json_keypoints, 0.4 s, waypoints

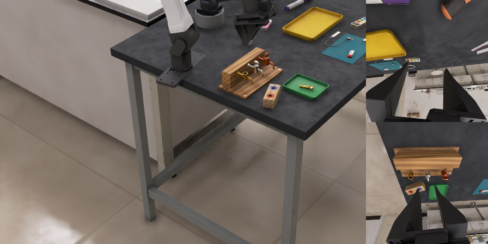R 272 -280 137, 26 1 -97, 0 100 1, 32. L 324 312 131, 53 -14 -83, 49 86 17, 75. Camera 914 -1673 986, -43 68 -59, 87 50 -5
{"right": {"points": [240.4, -281.0, 253.0, 271.8, -306.4, 137.0, 271.9, -254.3, 137.4]}, "left": {"points": [259.8, 328.8, 231.3, 347.0, 352.7, 139.2, 300.6, 271.4, 123.2]}}

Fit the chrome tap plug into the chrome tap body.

{"right": {"points": [235.0, -281.5, 255.2, 262.2, -307.2, 138.2, 262.4, -255.1, 138.4]}, "left": {"points": [259.8, 328.7, 231.3, 347.0, 352.6, 139.2, 300.5, 271.3, 123.2]}}
